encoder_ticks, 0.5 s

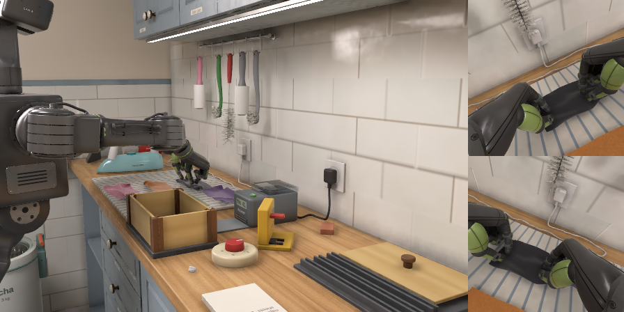R joints 85 -6 -97 50 -125 56 -88, 654 118 39, 9 33 -94, 96 -26 0, 0, tips 15 38 124, 16 55 125, 6 44 73, -10 40 65, -21 39 59. L joints 66 29 -48 51 74 -62 -2, 679 217 37, -8 -30 -95, -96 28 0, 0, tips 15 -37 124, 16 -57 126, 7 -43 74, -10 -40 66, -22 -39 60. Torso joints 435. Base. Camera -303 -1184 406, 65 74 -17, 75 -66 -1
3012,1977,941,2616,621,2685,1049,0,15,38,124,16,55,125,6,44,73,-10,40,65,-21,39,59,2799,2377,1504,2631,2891,1345,2025,0,15,-37,124,16,-57,126,7,-43,74,-10,-40,66,-22,-39,60,435,0,0,2048

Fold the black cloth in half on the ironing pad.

3006,1974,938,2606,618,2678,1048,0,15,36,125,16,57,126,6,44,74,-10,40,66,-21,39,59,2795,2375,1505,2628,2891,1351,2022,1,15,-36,124,16,-57,126,7,-43,74,-10,-40,66,-21,-39,60,435,0,0,2048
